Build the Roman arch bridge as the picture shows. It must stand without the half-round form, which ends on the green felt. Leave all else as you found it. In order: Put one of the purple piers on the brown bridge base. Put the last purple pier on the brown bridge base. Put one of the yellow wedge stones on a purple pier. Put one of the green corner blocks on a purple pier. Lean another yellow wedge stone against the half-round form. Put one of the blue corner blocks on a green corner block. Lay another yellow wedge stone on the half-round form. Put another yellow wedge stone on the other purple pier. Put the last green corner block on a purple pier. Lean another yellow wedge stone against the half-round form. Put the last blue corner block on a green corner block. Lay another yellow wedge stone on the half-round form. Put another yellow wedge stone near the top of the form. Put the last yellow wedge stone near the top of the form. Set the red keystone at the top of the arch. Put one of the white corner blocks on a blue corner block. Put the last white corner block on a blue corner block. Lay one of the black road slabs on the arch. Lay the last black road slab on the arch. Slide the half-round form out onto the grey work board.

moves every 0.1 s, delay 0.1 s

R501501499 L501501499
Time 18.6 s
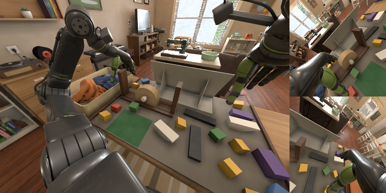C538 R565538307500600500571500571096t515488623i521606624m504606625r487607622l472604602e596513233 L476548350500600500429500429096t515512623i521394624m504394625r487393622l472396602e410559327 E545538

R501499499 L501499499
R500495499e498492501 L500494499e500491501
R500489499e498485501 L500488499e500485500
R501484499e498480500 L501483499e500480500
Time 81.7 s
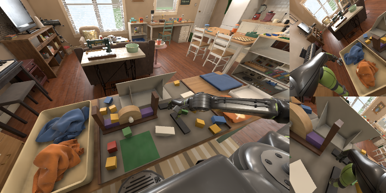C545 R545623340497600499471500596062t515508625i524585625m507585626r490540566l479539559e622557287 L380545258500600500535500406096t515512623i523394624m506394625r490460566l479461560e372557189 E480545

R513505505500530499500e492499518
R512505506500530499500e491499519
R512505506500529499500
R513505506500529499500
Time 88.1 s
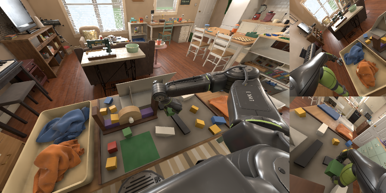C545 R535619338500600500595500533040t515518624i524572625m506572626r490542556l478542551e581549326 L380546258500600500535500406096t515512623i523394624m506394625r490460566l479461560e373557189 E480545

R450478482500472500500e455463510
R449478487500471500500e459471507
R448478492499471500500e462478504
R447481497499472501500e466483502
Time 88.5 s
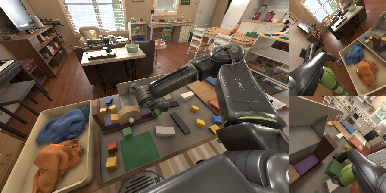C545 R516610333501600500575499566040t515518624i524572625m506572626r490542556l478542551e567539330 L380546258500600500535500406096t515512623i523394624m506394625r490460566l479461560e373557189 E480545

R446484502500472501500e468485500
R444489504500472501500e467489499
R443493503500472501500e468492498
R443497502500471501500e468496497
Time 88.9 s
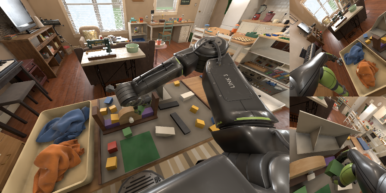C545 R491604334501600500541500591040t515518624i524572625m506572626r490542556l478542551e551533330 L380546258500600500535500406096t515512623i523394624m506394625r490460566l479461560e373557189 E480545

R442500500500471501500e470499497
R443504498500472501500e472508499
R445509497500472501500
R451513496500475502500
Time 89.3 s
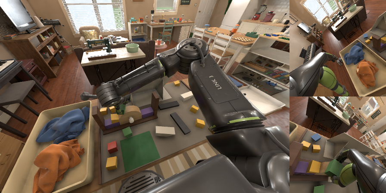C545 R465604333501600500499500600040t515518624i524572625m506572626r490542556l478542551e537534329 L380546258500600500535500406096t515512623i523394624m506394625r490460566l479461560e373557189 E480545

R460516496500479502500
R472516496500483502500
R484515497500488501500
R493511498500494501500
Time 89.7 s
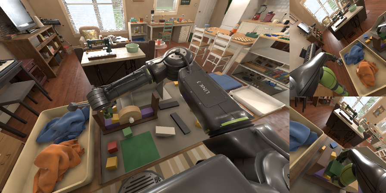C545 R449610331501600500469500595040t515518624i524572625m506572626r490542556l478542551e528540328 L381546258500600500535500406096t515512623i523394624m506394625r490460566l479461560e374557189 E480545

R499505500500498501500
R501501500
hold
hold
R499503499501500501500
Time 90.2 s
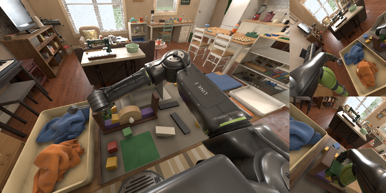C545 R448612331500600500466500594040t515518624i524572625m506572626r490542556l478542551e527542328 L381546258500600500535500406096t515512623i523394624m506394625r490460566l479461560e373557189 E480545

R496507497
R494511496501500501500e491500497
R494515496
R497517498501500500500
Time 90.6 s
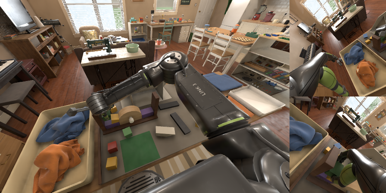C545 R445615330499600501466498594040t515518624i524572625m506572626r490542556l478542551e524544327 L381546258500600500535500406096t515512623i523394624m506394625r490460566l479461560e373557189 E480545

R499518499
R500515499
R501513498
R501509499t502518497r500501499
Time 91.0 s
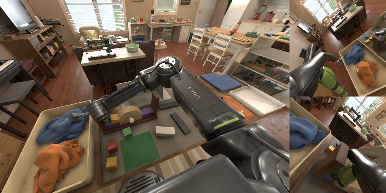C545 R444622330500600502466498594040t515518624i524572625m506572626r490542556l478542551e522548327 L381546258500600500535500406096t515512623i523394624m506394625r490460566l479461560e373557189 E480545

R501506499
hold
hold
hold
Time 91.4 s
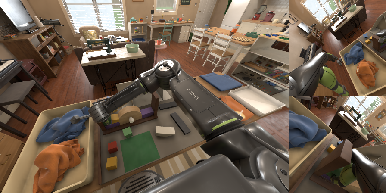C545 R444624330499600502466498594040t516517624i524572625m506572626r490543556l478542551e522550327 L381546258500600500535500406096t515512623i523394624m506394625r490460566l479461560e373557189 E480545

R501500500
hold
hold
R501500500
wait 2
R502502500
R502504500500500501500
R501505499
R501504499
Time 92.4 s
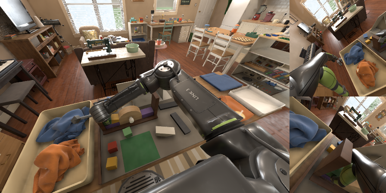C545 R444625330499600502466498594040t516517624i524572625m506572626r490543556l478542551e522550327 L381546258500600500535500406096t515512623i523394624m506394625r490460566l479461560e373557189 E480545

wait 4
Rt501514498i499493499m500493498
Rt500505500i500498500m500498500
Rt500499500i500501500m500501500
Rt500497500i500503500m500503500
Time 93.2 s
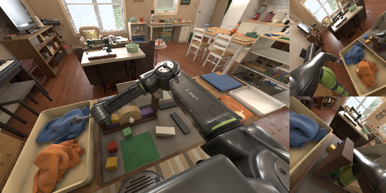C545 R444626330499600502466498594041t516517624i524573625m507572626r490543556l478542551e522551327 L381546258500600500535500406096t515512623i523394624m506394625r490460566l479461560e373557189 E480545

Rt500495500i500505500m500505500
Rt500489500i500512500m500513500r500498504l500498504
Rt500494500i500510500m500510500r500499503l500499503
Ri500506500m500506499r500498506l501498506
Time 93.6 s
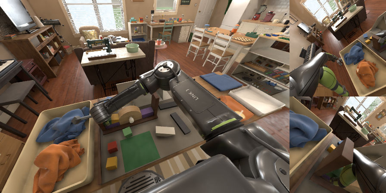C545 R444626330499600502466498594054t516510625i524580626m507579626r490542557l478541552e522551327 L381546258500600500535500406096t515512623i523394624m506394625r490460566l479461560e373557189 E480545

R501499500r500499504l501499504
R501491500l501499504
R503482499r500500502
R514472498501496499500r500500502l500500502e516474503
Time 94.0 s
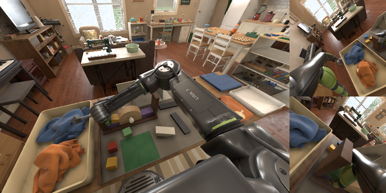C545 R444624330499600502466498594063t515508625i524585626m507585625r490540562l479539558e522550327 L381546258500600500535500406096t515512623i523394624m506394625r490460566l479461560e373557189 E480545

R527468497501491498500r500500502e529468505
R543473496500488498500r500500502e545472507
R555482496500486497500e557478506
R560489497501485497500r500500501e562483502
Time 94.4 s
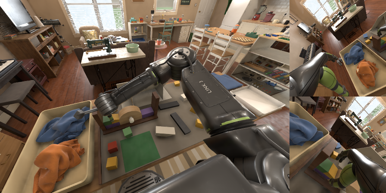C545 R455612329501600503455498589063t516508625i524585626m507585625r490540565l478539560e535540330 L381546258500600500535500406096t515512623i523394624m506394625r490460566l479461560e374557189 E480545

R561494497501485497500e566487497
R561496498501485497500e570491491
R561498500502484497500e574496484
R561501502502484497500e576501476
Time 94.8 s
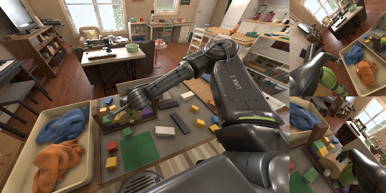C545 R481608328504600506436498577063t516508625i524585626m507585625r490540566l478539560e564534329 L380546258500600500535500406096t515512623i523394624m506394625r490460566l479461560e373557189 E480545

R561503504501485497500e575505467
R560505506502485497500e575514458
R559507506502485498500e573530449
R560510506502485498500e567538440
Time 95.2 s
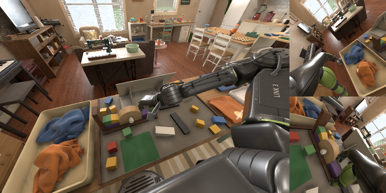C545 R510609331506599511418499557063t516508625i524585626m507585625r490540566l478539560e605543310 L380546258500600500535500406096t515512623i523394624m506394625r490460566l479461560e373557189 E480545

R561511507503485497500e554535436
R560513506503487497500
R559515505502490498500
R559516504501494499500
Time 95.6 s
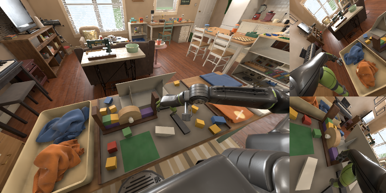C545 R533612333506599515409499542063t516508625i524585626m507585625r490540566l478539560e621554289 L380546258500600500535500406096t515512623i523394624m506394625r490460566l479461560e372557189 E480545

R559517502
R558518500
R557519499e504515456
R557519498e501515461
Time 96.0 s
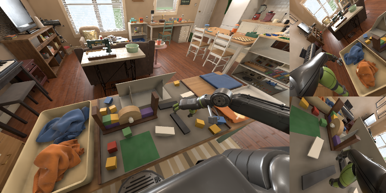C545 R559619334506598516407499537063t516508625i524585626m507585625r490540566l478539560e628563265 L380546258500600500535500406096t515512623i523394624m506394625r490460566l479461560e372557189 E480545

R555519497e499512468
R548517497e498509477
R539515497
R528512498
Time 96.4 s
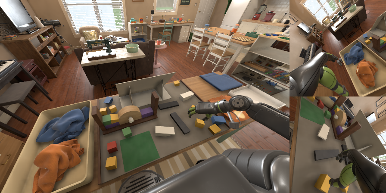C545 R582627333506598517407499537063t516508625i524585626m507585625r490540566l478539560e628569250 L380546258500600500535500406096t515512623i523394624m506394625r490460566l479461560e372557189 E480545

R518508499
R508504500
hold
hold
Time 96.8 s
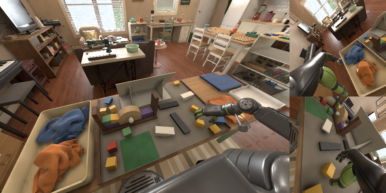C545 R591630332506598517407499537063t516508625i524585626m507585625r490540566l478539560e628570247 L380546258500600500535500406096t515512623i523394624m506394625r490460566l479461560e372557189 E480545

hold
hold
R499502501
R499503502
R499502501
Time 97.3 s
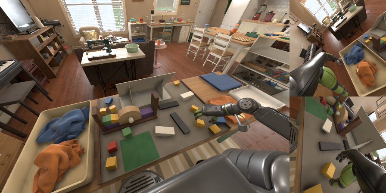C545 R591630332506598516407500537063t516508625i524585626m507585625r490540566l478539560e628570248 L380546258500600500535500406096t515512623i523394624m506394625r490460566l479461560e372557189 E480545

hold
hold
R500506500
R500511500500501500500
R499516500
